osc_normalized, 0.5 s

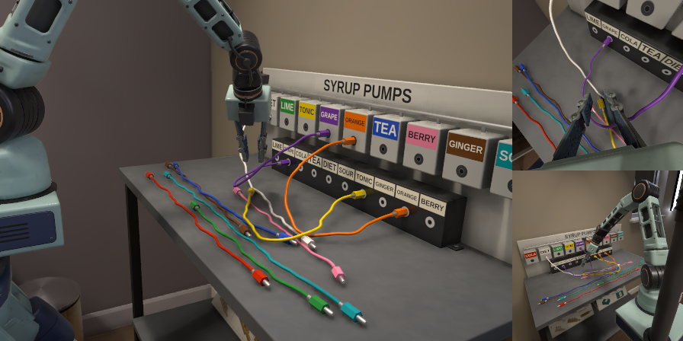R 559 67 969, 30 39 -87, 80 -60 0, 27. Base. Camera 47 -869 1221, 47 84 -27, 88 -48 2

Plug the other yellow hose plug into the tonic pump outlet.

[0.002, 0.002, -0.165, -0.002, 0.002, 0.073, 0.61, 0.000, 0.000, 0.000]
